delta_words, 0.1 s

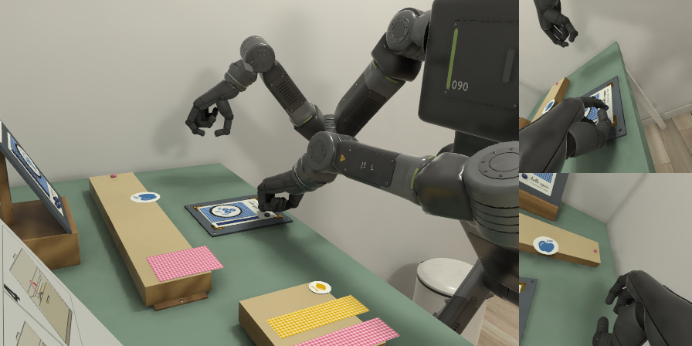R -107 278 1073, 0 100 0, -100 0 4, 10, tips 17 29 107, 18 65 108, 7 43 74, -10 40 66, -22 39 59. L 56 394 864, -10 99 10, 67 14 -72, 0, tips 33 -78 95, 29 -112 120, 5 -41 64, -10 -38 59, -22 -38 55. Base. Camera 402, 1 32 95, 100 -4 0

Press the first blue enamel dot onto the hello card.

R left 1 down 1 away 1 tipaway 0 open 1t500500500i500500500m500500500r500500500l500500500 L down 5 tipnear 1 tipright 1t500500500i500503501m500500500r500500500l500500500 B500500500
